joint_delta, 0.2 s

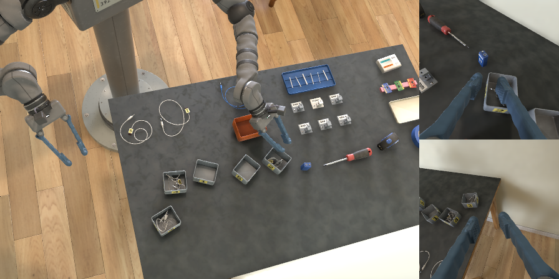R joints -3 70 22 138 84 -90 -116, 494 -396 1098, 79 4 -61, 5 -100 0, 36. L joints 54 24 -56 76 30 -77 -97, 796 223 896, 78 20 -59, 24 -97 0, 26. Camera 941 -390 2226, -22 28 -93, 60 80 10

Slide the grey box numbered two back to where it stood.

L499498496489493513499500
